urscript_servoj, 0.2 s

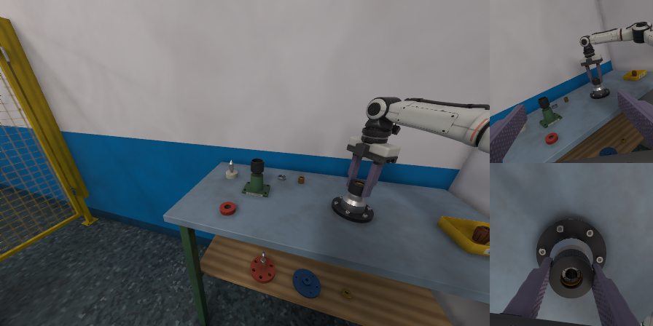R joints -49 121 47 59 110 -95 -90, 483 -551 95, 0 0 -100, -99 10 0, 53. L joints 31 43 30 136 -63 79 -10, 325 167 309, 37 -93 -7, -92 -36 -14, 128. Torso joints 213. Camera 158 -30 398, 87 -30 -40, -33 -95 0
servoj([-0.8526, 2.1143, 0.8207, 1.0356, 1.9223, -1.6593, -1.5781]) # right
rq_move(149) # right
servoj([0.5351, 0.7447, 0.5318, 2.3684, -1.1013, 1.3819, -0.1776]) # left
rq_move(0) # left
set_torso([0.213])

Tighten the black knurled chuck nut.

servoj([-0.8428, 2.1199, 0.7979, 1.0339, 1.9369, -1.6522, -1.1022]) # right
rq_move(169) # right
